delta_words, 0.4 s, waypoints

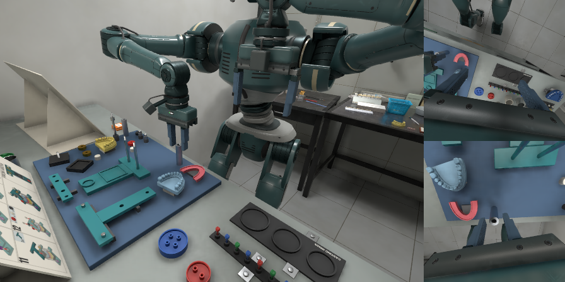R -93 311 581, 0 100 0, -83 0 56, 37. L 114 144 467, 0 100 0, 80 0 -60, 110. Base. Camera 1249, 1 46 89, 100 -3 0

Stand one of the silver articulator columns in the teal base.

R down 29 tipaway 0 L right 0 B500500500
